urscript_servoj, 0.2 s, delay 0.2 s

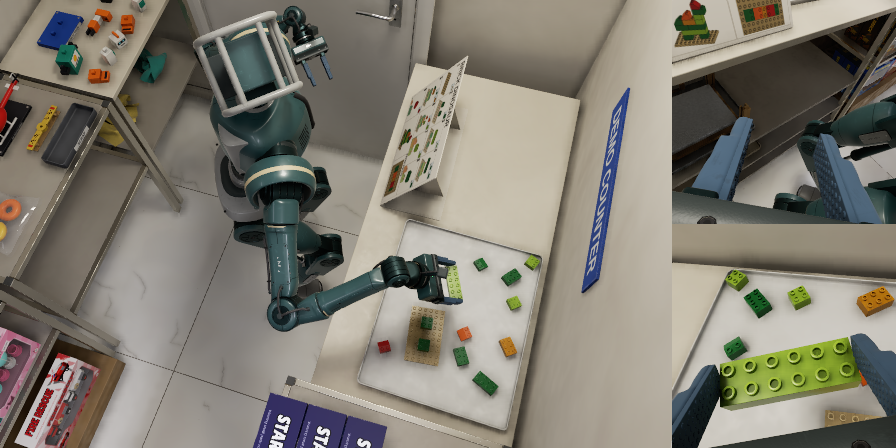R joints -24 62 40 117 -119 63 13, 447 -502 198, 76 -6 -65, -8 -100 0, 94. L joints -44 31 45 137 -68 87 -69, 220 249 144, 23 -85 -47, -97 -26 0, 46. Torso joints 384. Base. Camera 130 -947 1741, 3 40 -92, 98 -18 -5
servoj([-0.4264, 1.0745, 0.6946, 2.0394, -2.0846, 1.1032, 0.2272]) # right
rq_move(36) # right
servoj([-0.7618, 0.5446, 0.7803, 2.3925, -1.1947, 1.5129, -1.1980]) # left
rq_move(148) # left
set_torso([0.384])
set_base([0.000, 0.000, 0.0000])

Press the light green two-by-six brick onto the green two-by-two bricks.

servoj([-0.5393, 0.8477, 0.7748, 1.9987, -2.2536, 1.0322, 0.1816]) # right
rq_move(59) # right
set_base([0.000, 0.000, 0.0002])
